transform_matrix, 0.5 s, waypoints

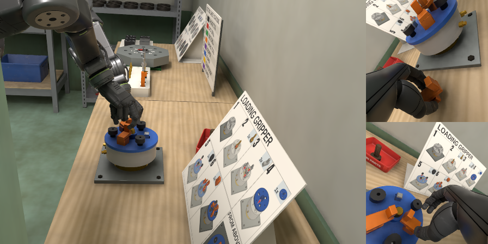R 474 -32 1019, 2 2 -100, 88 -47 1, 33, tips 13 17 105, 20 62 105, 6 62 105, -8 34 55, -18 33 50. L 476 171 898, 0 0 -100, -68 73 0, 21, tips 13 -22 104, 20 -56 105, 5 -56 105, -8 -36 47, -18 -35 43. Base. Camera 538 -916 1447, 10 90 -43, 99 -7 7
right matrix: 0.471 0.882 0.022 0.474 0.882 -0.471 0.018 -0.032 0.026 0.012 -1.000 1.019; gripper: 0.033; thumb: 0.013 0.017 0.105; index: 0.020 0.062 0.105; middle: 0.006 0.062 0.105; ring: -0.008 0.034 0.055; little: -0.018 0.033 0.050
left matrix: -0.731 -0.683 0.001 0.476 -0.683 0.731 0.003 0.171 -0.002 0.001 -1.000 0.898; gripper: 0.021; thumb: 0.013 -0.022 0.104; index: 0.020 -0.056 0.105; middle: 0.005 -0.056 0.105; ring: -0.008 -0.036 0.047; little: -0.018 -0.035 0.043
base: 0.000 0.000 0.000

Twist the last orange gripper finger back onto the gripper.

right matrix: 0.057 0.998 0.002 0.463 0.998 -0.057 0.016 -0.127 0.016 0.002 -1.000 1.025; thumb: 0.013 0.016 0.104; ring: -0.009 0.034 0.055
left matrix: -0.891 -0.454 -0.001 0.488 -0.454 0.891 0.002 0.134 0.000 0.002 -1.000 0.992; gripper: 0.006; thumb: 0.015 -0.041 0.098; index: 0.019 -0.046 0.102; middle: 0.004 -0.047 0.101; little: -0.018 -0.034 0.043
